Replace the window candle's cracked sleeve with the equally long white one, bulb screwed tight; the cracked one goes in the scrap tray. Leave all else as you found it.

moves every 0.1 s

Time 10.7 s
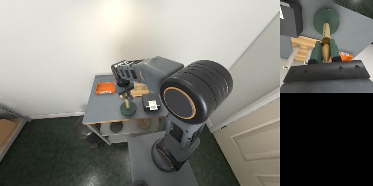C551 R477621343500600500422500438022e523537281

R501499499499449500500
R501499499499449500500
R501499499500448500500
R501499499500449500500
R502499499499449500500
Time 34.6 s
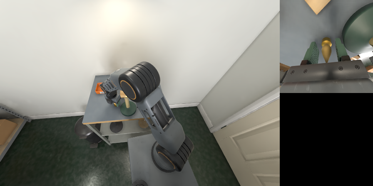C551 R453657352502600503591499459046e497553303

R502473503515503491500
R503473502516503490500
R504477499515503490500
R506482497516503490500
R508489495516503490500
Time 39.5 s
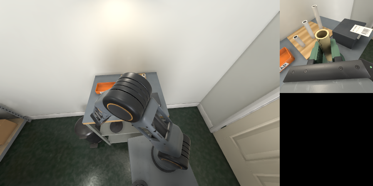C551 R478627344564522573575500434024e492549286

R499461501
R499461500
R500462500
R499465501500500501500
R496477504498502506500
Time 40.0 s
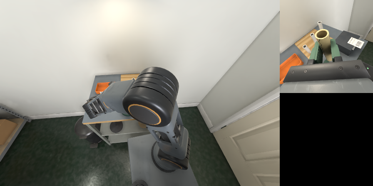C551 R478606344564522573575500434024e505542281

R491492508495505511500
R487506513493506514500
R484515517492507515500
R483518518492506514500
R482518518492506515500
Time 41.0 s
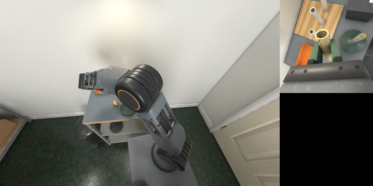C551 R460619361553572546553515416024e497549294

R481517518493506514500
R481517517493506515500
R481517517493506515500
R482516517492506515500
R481517518492507515500
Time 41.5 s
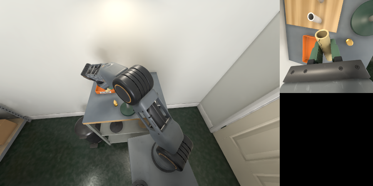C551 R450629371534589529538515409024e492557304

R481516517493507515500
R480516517493506515500
R481516517493506515500
R481516518492506515500
R480515518492506515500
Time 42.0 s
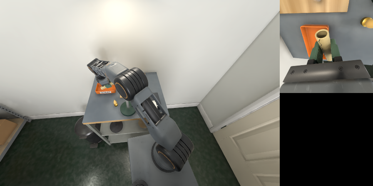C551 R439638381510599513523510403024e490567314

R480516518493507515500
R480516517493507514500
R481514517493506514500
R484512515494505512500
R487510511495504510500
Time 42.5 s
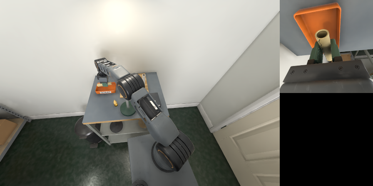C551 R429645391485599500509502400024e488582325

R493506506497502506500
hold
R500499500
hold
R500502499
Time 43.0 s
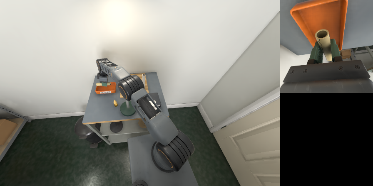C551 R427647392479598498508499400024e488586327

R500512499
R500523500500501501500
R500525500
R500521500501500500500
R500515500
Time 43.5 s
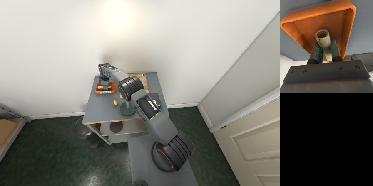C551 R427657392479598498507500400024e487589327

R500511500500500500511
hold
hold
hold
R500500500
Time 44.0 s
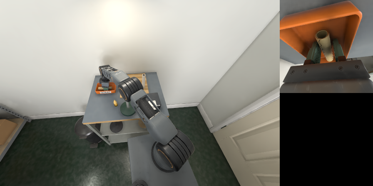C551 R427660392479598498507500400035e487590328

hold
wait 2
R500480500500501499500
R502460501500502499511
R508449501500504499500
R517453501499506497500
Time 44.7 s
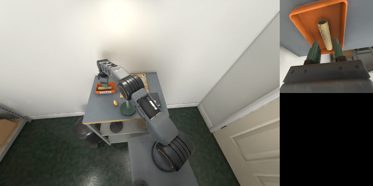C551 R427648392479598499505500400035e488584326

R532461501499508496500
R545473500499510495500
R552481501499511494500
R553485501499510494500
R554487501499510495500
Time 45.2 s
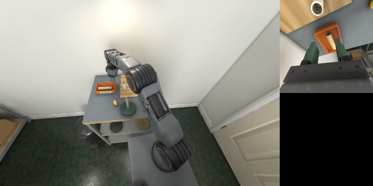C551 R452631392489599500485499401046e500565321

R555486501499510495500
R554486501499510494500
R553488501499510494500
R547489501499509495500
R536491501500507496500
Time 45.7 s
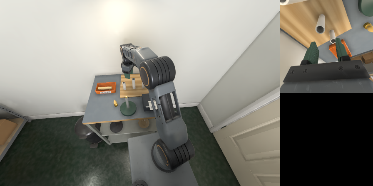C551 R481623392498600500467499406046e513555316

R519495500500504498500
R507499500
hold
hold
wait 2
R499500500
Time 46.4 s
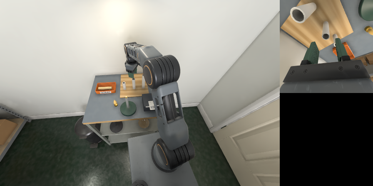C551 R486622392500600500463500407046e515554315

hold
hold
hold
R501515500
R503530500
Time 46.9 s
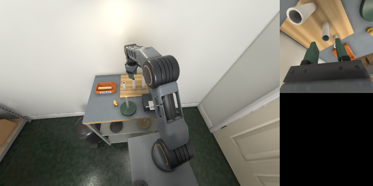C551 R486627392500600500463500407046e514554316

R503536500
R501535499
R500528499500501500500
R500519500
R501510500
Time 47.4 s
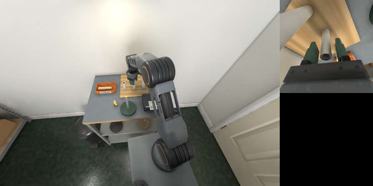C551 R486642392500600500463500407046e513558320

hold
hold
R500499500500500500472
hold
hold
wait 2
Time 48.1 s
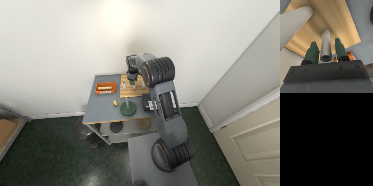C551 R487642392500600500463500407044e513558320

hold
hold
hold
hold
hold
R500484500500500500504
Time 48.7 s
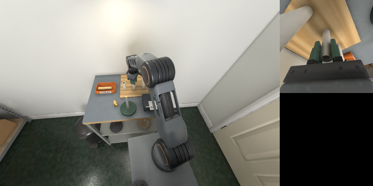C551 R487641392500600500463500407025e513558320

R500468500500499500500
R500457500500493500500
R499453500500487500500
R498451495500484500500
R498453488500482500500
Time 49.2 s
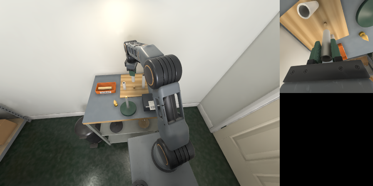C551 R486619391500600500478500402025e515552314

R496460481500482500500
R495468474499482500500
R493476465499481500500
R492483458500482500500
R491491452500483500500
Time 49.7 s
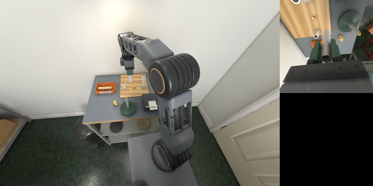C551 R482602372500600500517500401025e518543299

R491497449500483500500
R491500448499484500500
R490501449499484500500
R492502456499487500500
R494502466499490500500
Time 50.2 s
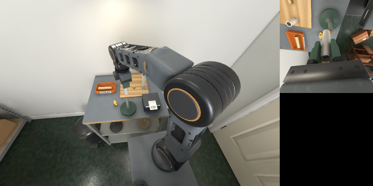C551 R477603346500600500544500410025e525537280

R496501481500494500500
R498500494
hold
hold
R501508500
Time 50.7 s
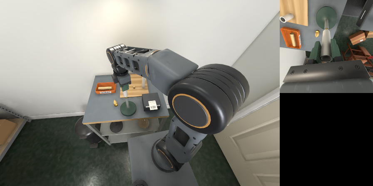C551 R477603343500600500547500412025e526536277

R501515500
R501515500
R501511500
R501509500
R500508500
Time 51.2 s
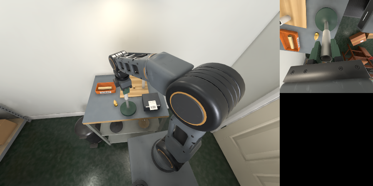C551 R477610343500600500547500412025e526537278

R500505500
hold
R500500500
hold
R500502500
R500515500
